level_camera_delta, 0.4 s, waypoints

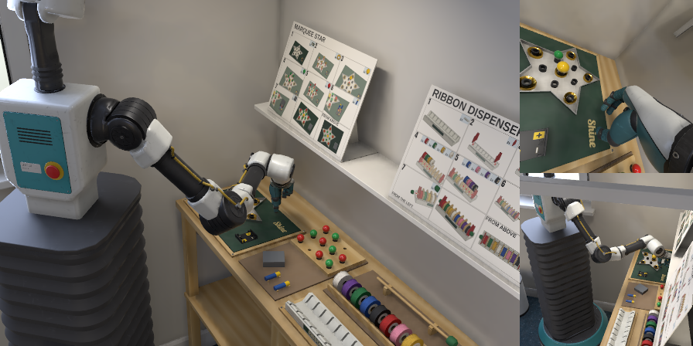R 69 1071 1688, 1 100 -1, 5 1 100, 32, tips 15 23 124, 24 70 125, 6 71 125, -10 40 66, -22 39 60. Base. Camera 1160, 1 49 87, 100 -1 0

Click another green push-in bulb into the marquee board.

R619516420500505501499t500500500i500500500m500500500r500500500l500500500 B500500500
